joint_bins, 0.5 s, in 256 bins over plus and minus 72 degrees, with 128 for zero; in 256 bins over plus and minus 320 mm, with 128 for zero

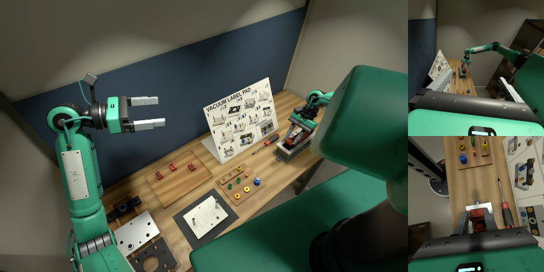R joints 88 78 -110 94 -62 68 -96, 488 -464 977, -10 46 -88, 98 20 -1, 35. L joints 46 20 -7 109 -70 89 -21, 518 103 1343, -13 -98 -16, -98 11 14, 110. Torso joints 758. Camera 78 161 1696, 62 -27 -73, -43 -90 -2

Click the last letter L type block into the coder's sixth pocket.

125 126 126 126 129 123 125 46 128 128 128 128 128 128 128 255 129
